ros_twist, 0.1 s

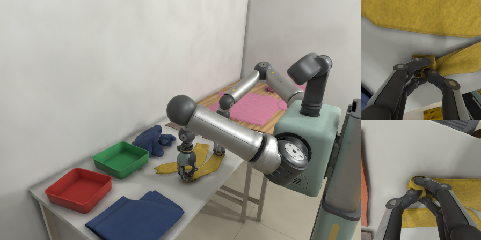R 469 -170 19, 1 0 -100, -33 94 -1, 0, tips 0 -5 143, 23 -4 143, 0 12 147, -23 -3 145. L 501 117 19, 0 0 -100, -57 -82 0, 0, tips 0 13 144, 23 10 141, 0 -5 147, -23 8 141. Base. Camera -34 941 764, 52 -75 -41, -82 -57 0

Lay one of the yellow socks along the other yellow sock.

right_twist: {linear: {x: 0.000, y: 0.000, z: 0.000}, angular: {x: 0.00, y: 0.00, z: 0.00}}
right_gripper: {position: 0.000}
right_thumb: {thumb_x: 0.000, thumb_y: 0.000, thumb_z: 0.000}
right_index: {index_x: 0.000, index_y: 0.000, index_z: 0.000}
right_middle: {middle_x: 0.000, middle_y: 0.000, middle_z: 0.000}
right_ring: {ring_x: 0.000, ring_y: 0.000, ring_z: 0.000}
left_twist: {linear: {x: 0.000, y: 0.000, z: 0.000}, angular: {x: 0.00, y: 0.00, z: 0.00}}
left_gripper: {position: 0.000}
left_thumb: {thumb_x: 0.000, thumb_y: 0.000, thumb_z: 0.000}
left_index: {index_x: 0.000, index_y: 0.000, index_z: 0.000}
left_middle: {middle_x: 0.000, middle_y: 0.000, middle_z: 0.000}
left_ring: {ring_x: 0.000, ring_y: 0.000, ring_z: 0.000}
cmd_vel: {linear: {x: 0.000, y: 0.000}, angular: {z: 0.00}}
